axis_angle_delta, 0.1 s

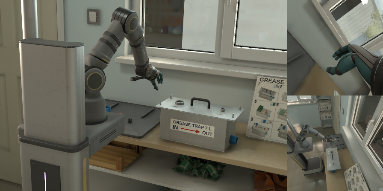R 600 -70 197, 49 -11 -87, 87 7 48, 36, tips 13 15 104, 18 64 105, 4 63 105. Base. Camera -1178 -755 692, 88 38 -28, 40 -92 3

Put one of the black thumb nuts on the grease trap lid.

position: -0.3 3.0 -0.8; rotation: -0.34 0.07 0.94 11.8; gripper: 3.6; thumb: 0.0 0.0 0.0; index: 0.0 0.0 0.0; middle: 0.0 0.0 0.0
base: 0.0 0.0 0.0
